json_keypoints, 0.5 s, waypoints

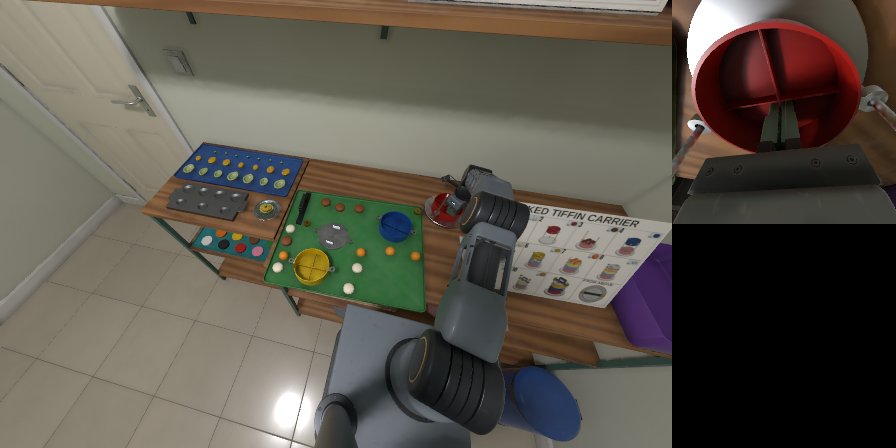R 660 -131 29, 0 -1 -100, 74 -68 1, 1. Base. Head 14 55. Camera 9 184 744, 55 14 -82, 25 -97 0
{"arm": {"points": [660.0, -130.2, 149.2, 652.2, -124.2, 29.1, 668.0, -138.6, 29.3]}, "base": [0.0, 0.0, 0.000], "head": [0.253, 0.968]}

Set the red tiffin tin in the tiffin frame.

{"arm": {"points": [643.5, -124.0, 148.2, 638.3, -117.2, 28.1, 649.3, -133.9, 28.4]}}
